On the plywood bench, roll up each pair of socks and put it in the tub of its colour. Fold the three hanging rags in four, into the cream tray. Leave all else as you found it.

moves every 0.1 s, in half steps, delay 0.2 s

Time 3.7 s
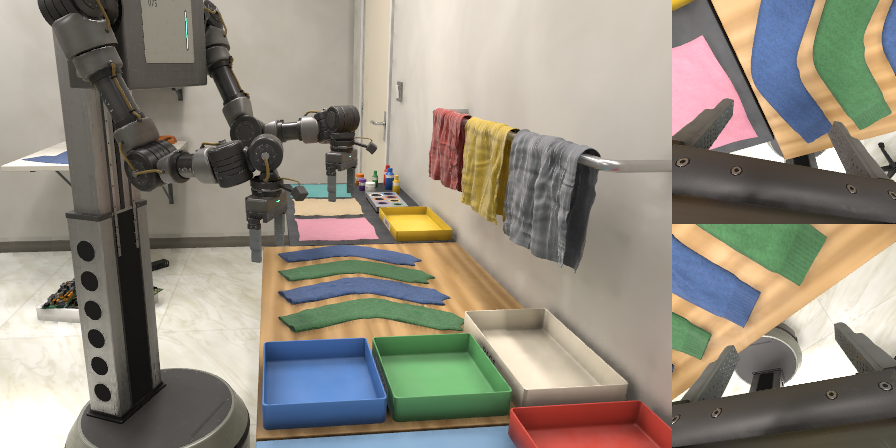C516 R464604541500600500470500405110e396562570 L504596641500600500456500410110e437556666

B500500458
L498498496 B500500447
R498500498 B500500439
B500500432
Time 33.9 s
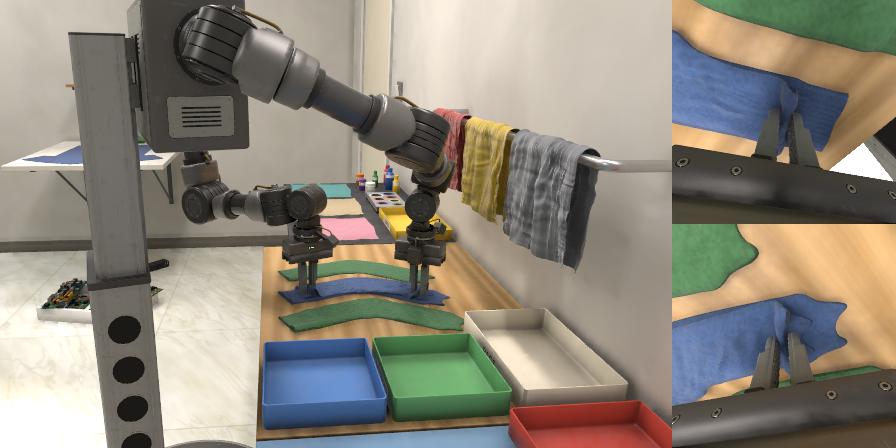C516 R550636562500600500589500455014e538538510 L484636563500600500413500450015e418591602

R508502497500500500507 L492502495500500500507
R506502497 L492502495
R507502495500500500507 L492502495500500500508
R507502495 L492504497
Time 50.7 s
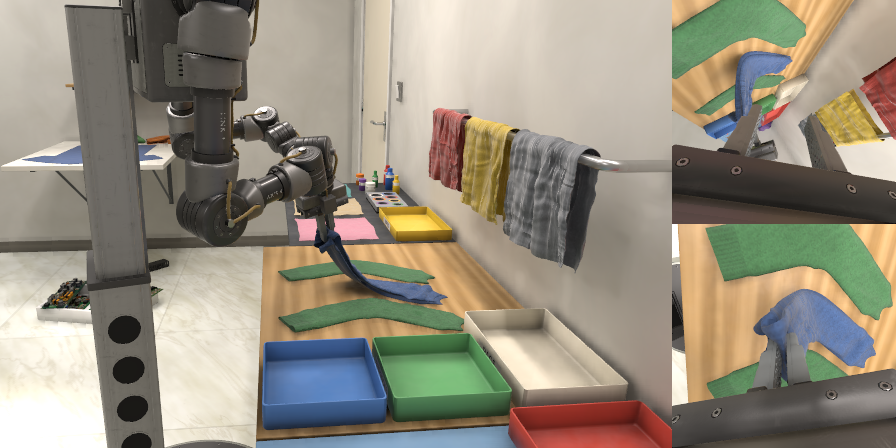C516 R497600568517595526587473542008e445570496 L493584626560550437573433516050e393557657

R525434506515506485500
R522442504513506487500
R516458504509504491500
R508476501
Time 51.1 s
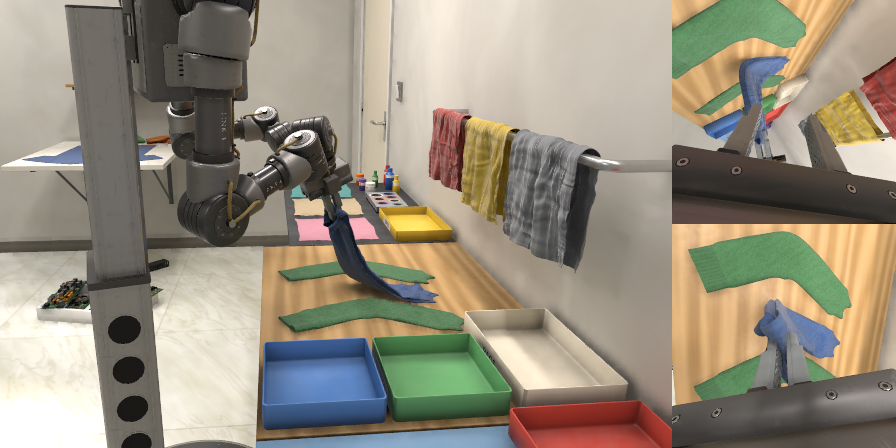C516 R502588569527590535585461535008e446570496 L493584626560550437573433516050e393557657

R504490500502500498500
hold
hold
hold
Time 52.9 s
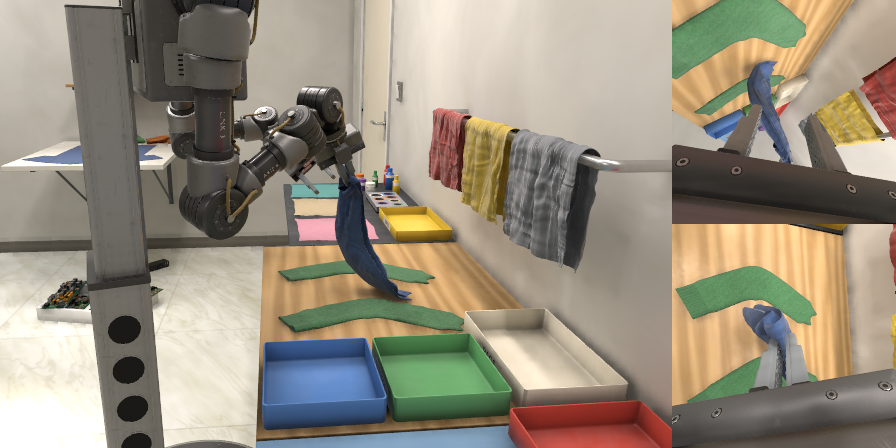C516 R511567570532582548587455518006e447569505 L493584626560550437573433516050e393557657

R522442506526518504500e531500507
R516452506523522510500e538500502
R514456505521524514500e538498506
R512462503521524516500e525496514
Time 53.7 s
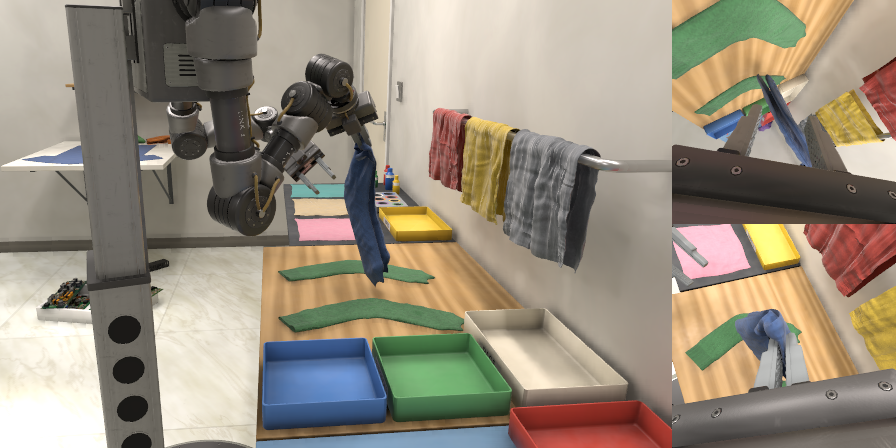C516 R518547572538569561592465482006e458568509 L493584626560550437573433516050e393557657

R509474507521524516500e509496513
R507474507521524516500e516498504
R505476507519522516500e522500496
R505478507519522516500e512498501
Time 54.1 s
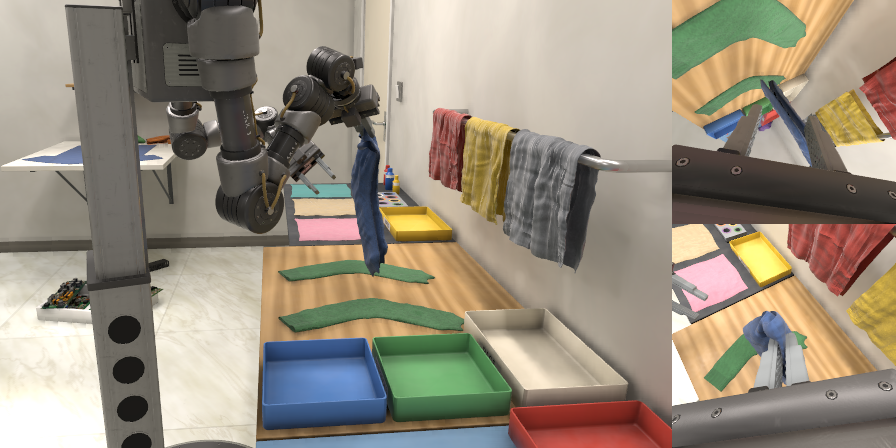C516 R519543573540566563591477466006e460568510 L493584626560550437573433516050e393557657

R505480507521522516500e497498512
R505482507521522516500e493498511
R505484507521524516500e506500499
R505484507521524516500e515500489
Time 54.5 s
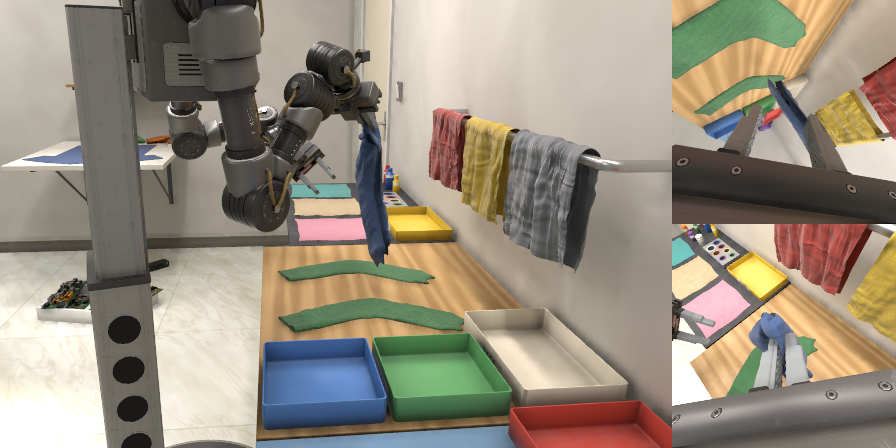C516 R520538575543562566586494449006e462568511 L493584626560550437573433516050e393557657

R505486507521522516500
R506486505519520516500e501498506
R504486504518520518500e510498503
R503486506518520520500e518498498
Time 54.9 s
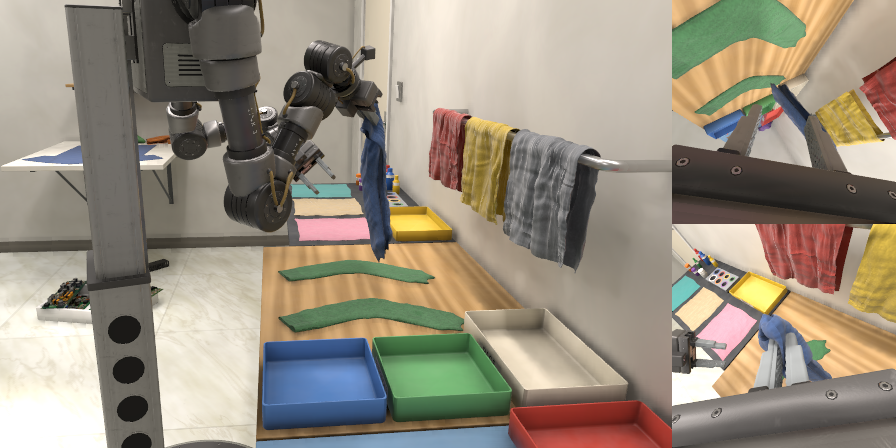C516 R522535576547558567577510437006e463568511 L493584626560550437573433516050e393557657

R503488506518518522500e509496507
R504488504520518522500e501496512
R504488504520518522500e507498507
R501488506520518522500e516498500
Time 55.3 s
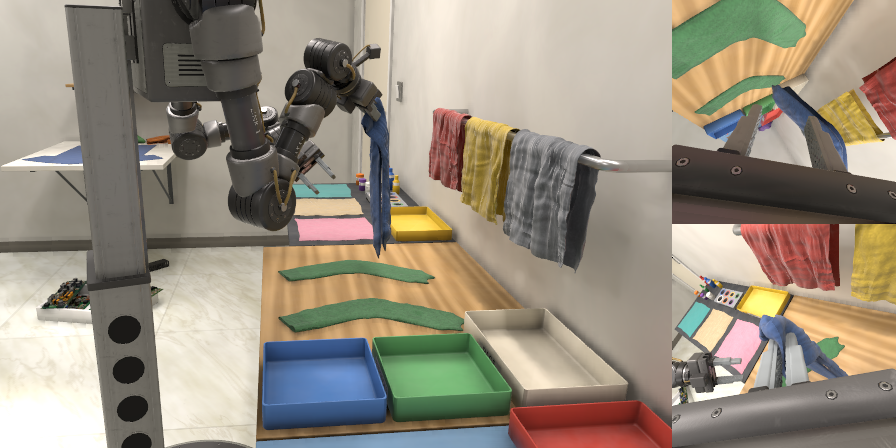C516 R522533577548556568566528431006e465567512 L493584626560550437573433516050e393557657

R503488506518518522500e509496507
R504490504518518522500e501496510
R504490504518518522500e508498505
R504490504518520522500e514498497
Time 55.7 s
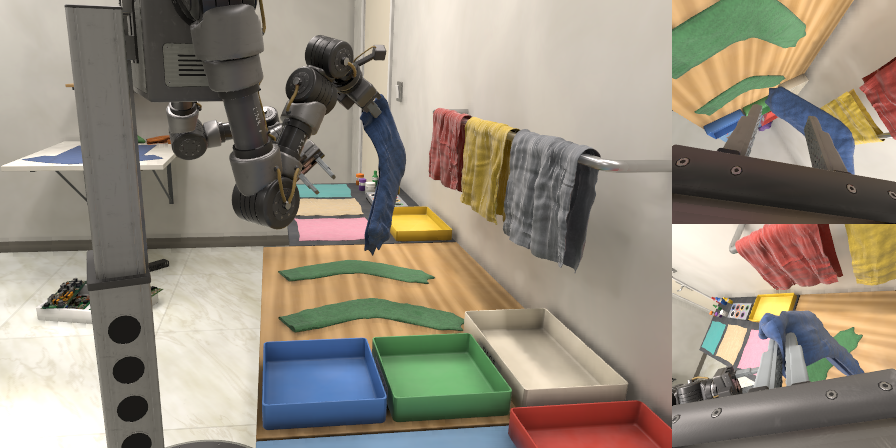C516 R523530578548554569552546428006e467567513 L493584626560550437573433516050e393557657

R504488504518520522500e508498505
R504488504520520522500e501498508
R504490504520518522500e508498503
R504490504518518520500e515500495
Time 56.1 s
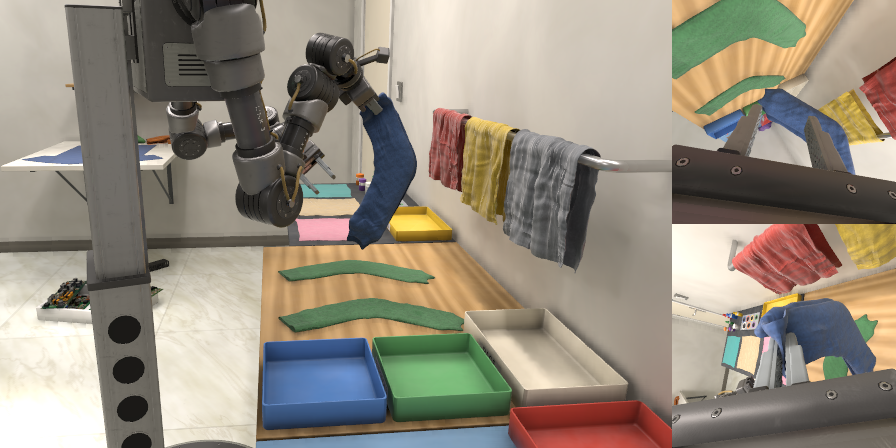C516 R523529579549553569538559428006e469566513 L493584626560550437573433516050e393557657

R504492504518518520500e506498503
R502492504520518522500e499498506
R502492504520518522500e506498501
R501492506518518522500e515498495
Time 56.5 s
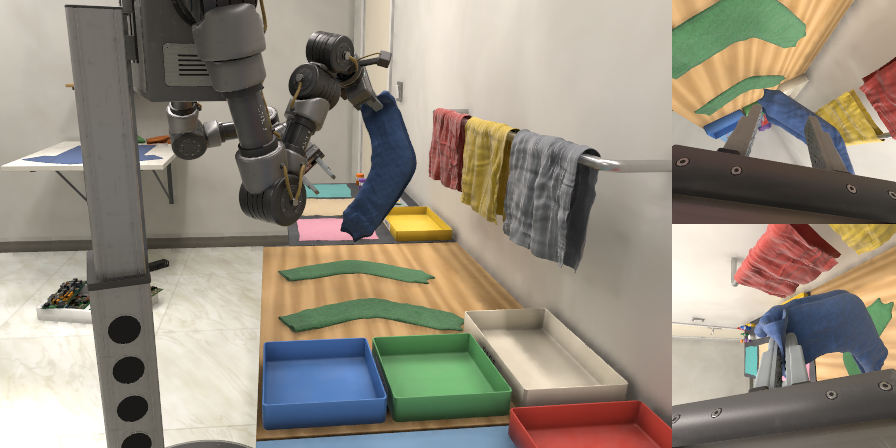C516 R524527580550551570520572433006e470566513 L493584626560550437573433516050e393557657

R502494504518518522500e506498501
R502494504518518522500
R502494504520518522500e506500499
R501494506520520522500e515500491
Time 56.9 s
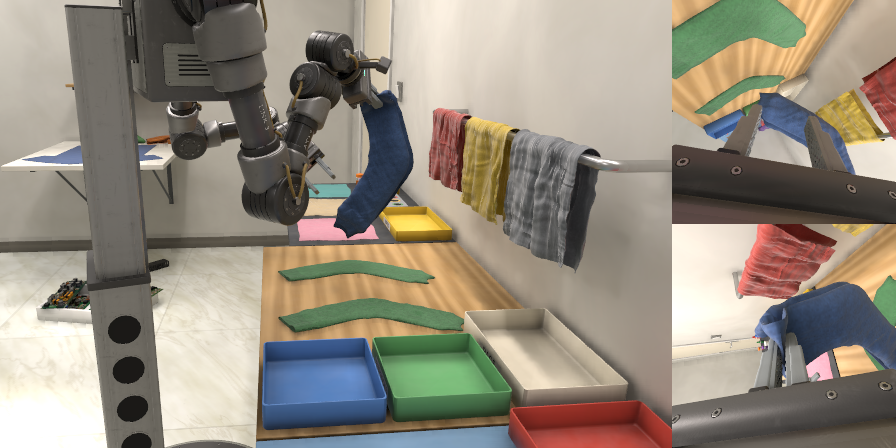C516 R525526581551550570501581441006e472566513 L493584626560550437573433516050e393557657

R502494504518520522500
R502496502518518522500
R502496504518518522500e489500507
R500498504520518520500e503500494
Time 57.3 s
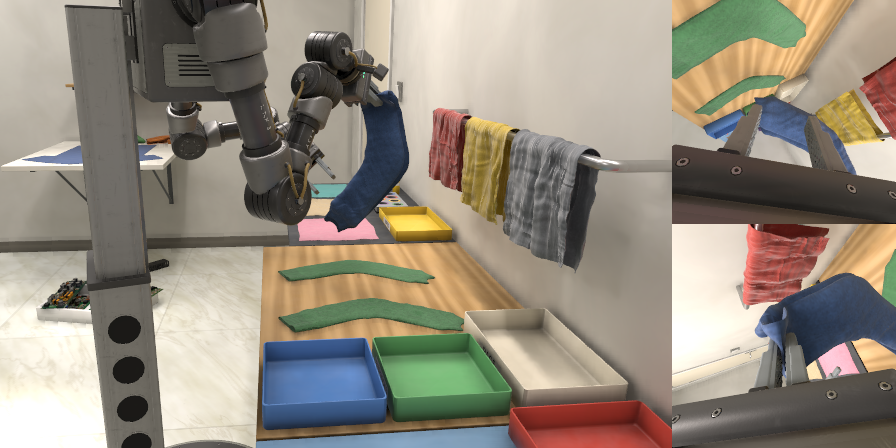C516 R525524582553548570480587455006e472566514 L493584626560550437573433516050e393557657

R500496504518518518500e515500487
R500500502514514517500
R502500502511510513500
hold
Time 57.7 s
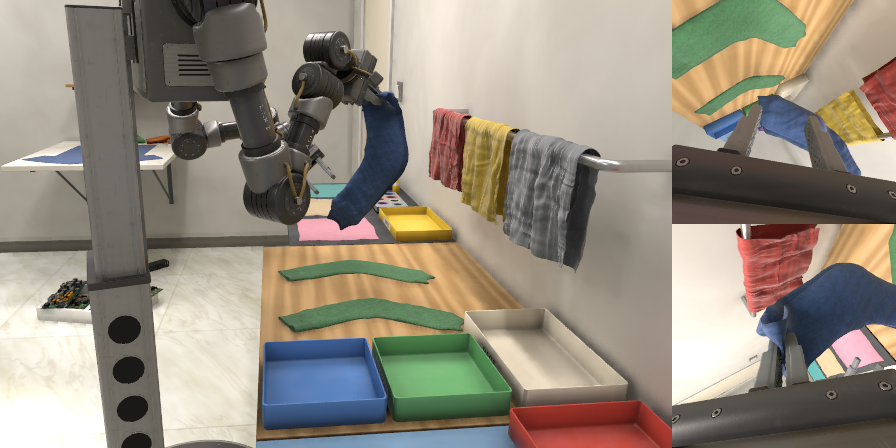C516 R525524583555547569464588469006e473566513 L493584626560550437573433516050e393557657

hold
hold
R500498498
hold
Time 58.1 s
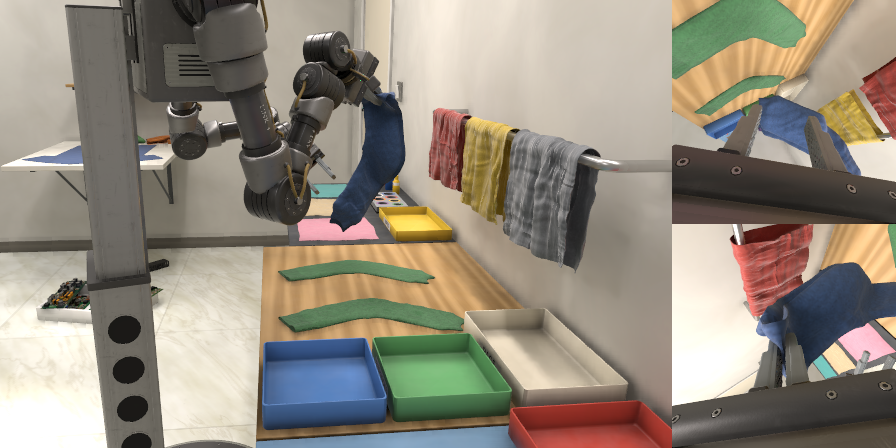C516 R525524583555547569460587473006e473566514 L493584626560550437573433516050e393557657

hold
hold
hold
hold
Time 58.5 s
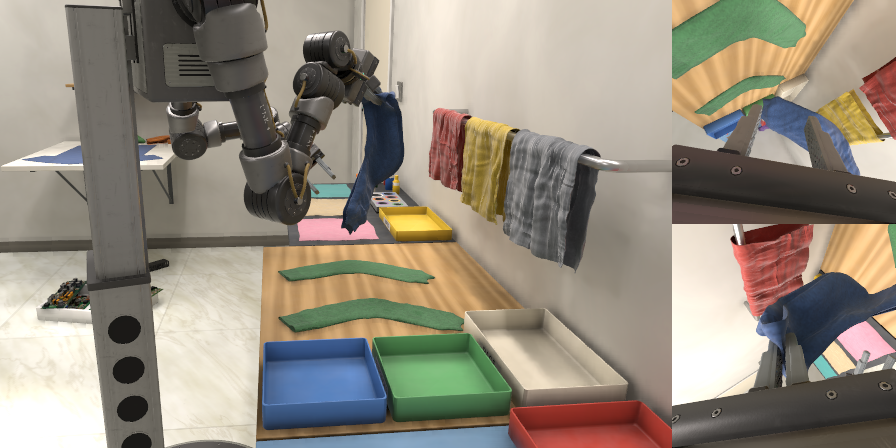C516 R525524583555547569460587473006e473566514 L493584626560550437573433516050e393557657

hold
hold
hold
hold
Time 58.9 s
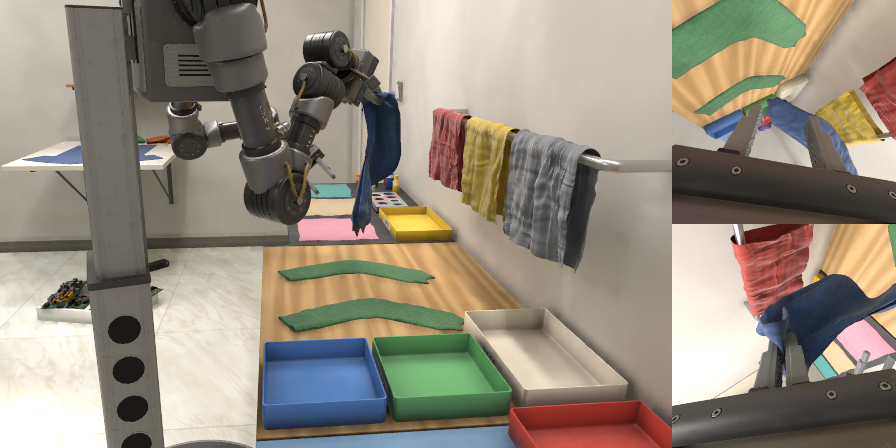C516 R525524583555547569460587473006e473566514 L493584626560550437573433516050e393557657

hold
hold
hold
hold
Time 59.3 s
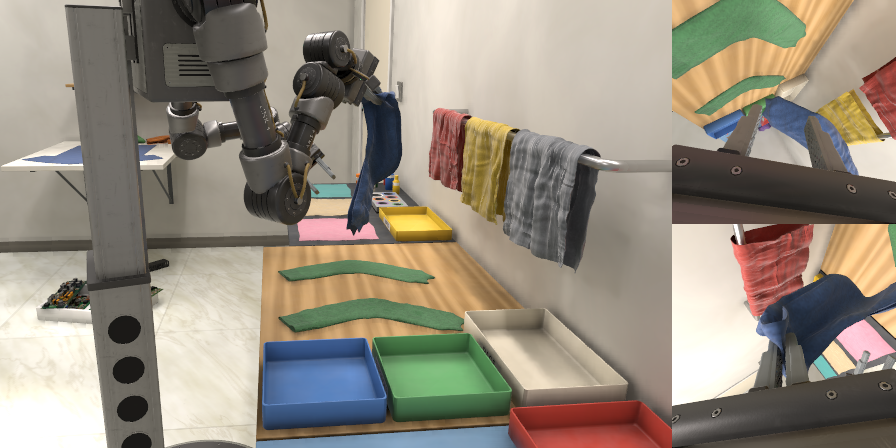C516 R525524583555547569460587473006e473566514 L493584626560550437573433516050e393557657

hold
R500500500
hold
hold
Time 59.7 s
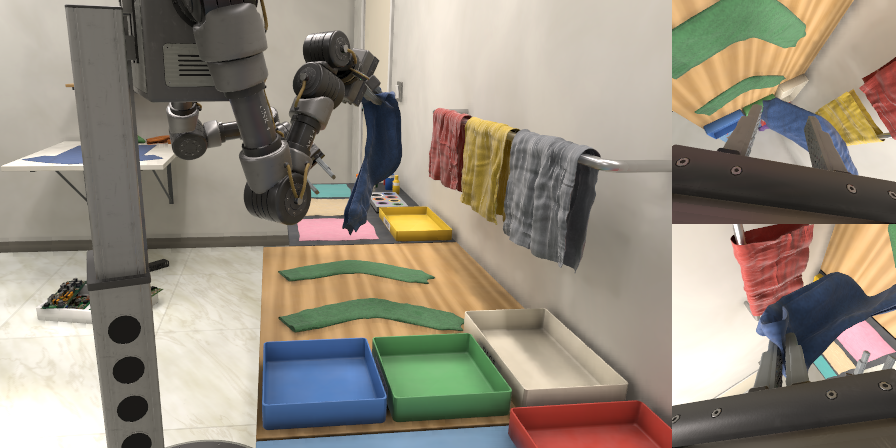C516 R525524583555547569460587473006e473566514 L493584626560550437573433516050e393557657

hold
hold
hold
hold
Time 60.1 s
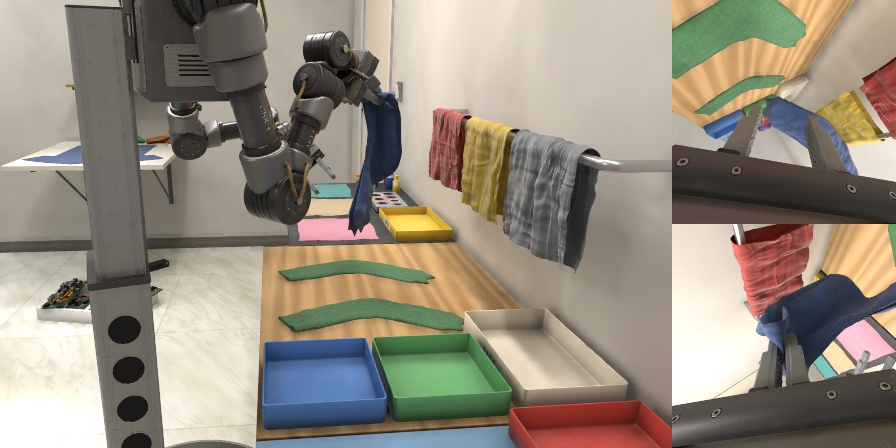C516 R525524583555547569460587473006e473566514 L493584626560550437573433516050e393557657

hold
hold
hold
hold
